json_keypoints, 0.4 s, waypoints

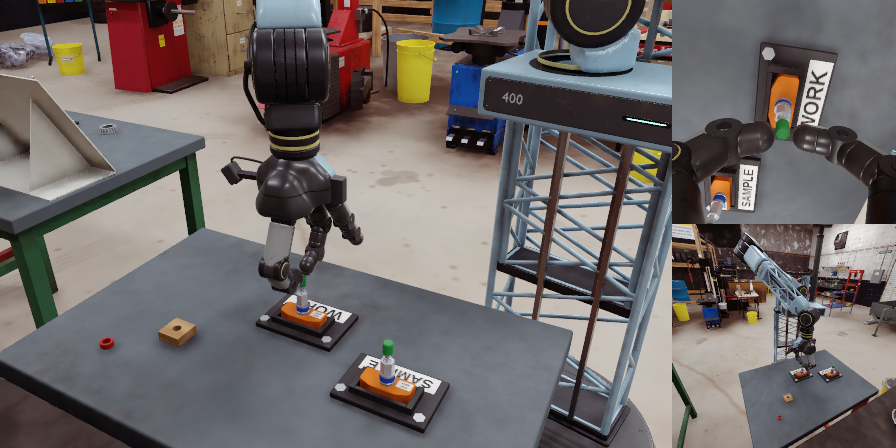R 604 -125 931, 0 0 -100, -95 -30 0, 14, tips 0 -20 158, 30 125 157, 0 17 160, -30 119 162. Camera 1070 360 1353, -66 -60 -46, -66 75 -2
{"arm": {"points": [603.9, -125.3, 1051.4, 620.7, -120.1, 931.5, 588.1, -130.3, 931.3], "thumb": [0.0, -20.1, 157.9], "index": [30.3, 124.9, 156.7], "middle": [0.0, 17.3, 159.9], "ring": [-30.3, 118.8, 162.1]}}

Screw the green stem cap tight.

{"arm": {"points": [603.7, -124.6, 1051.3, 614.9, -122.1, 931.3, 593.6, -127.0, 931.2], "thumb": [0.0, -15.4, 157.9], "index": [30.3, 125.5, 156.7], "middle": [0.0, 11.0, 159.9], "ring": [-30.3, 124.3, 156.6]}}
